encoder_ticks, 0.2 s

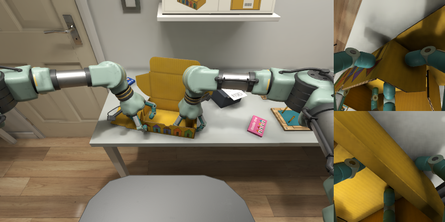R joints 86 25 -97 98 113 -94 -85, 499 -82 14, 2 5 -100, -99 -10 -3, 65, tips 0 -42 145, 38 25 144, -30 17 144. L joints 90 35 -102 97 124 -72 -37, 493 85 34, -7 -37 -92, 40 84 -37, 43, tips 0 31 134, 25 -14 132, -25 -14 132. Torso joints 273. Base. Head 0 47. Camera 101 1 528, 68 0 -73, 0 -100 0
3030,2337,944,3158,3337,973,1084,65,0,-42,145,38,25,144,-30,17,144,3071,2443,888,3154,3456,1232,1626,43,0,31,134,25,-14,132,-25,-14,132,273,0,0,2048,2048,2583

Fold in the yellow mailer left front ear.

3007,2335,942,3142,3332,983,1065,68,0,-42,146,36,20,145,-37,21,146,3047,2424,913,3157,3445,1257,1592,10,0,16,127,8,-4,122,-8,-4,122,273,0,0,2048,2047,2583
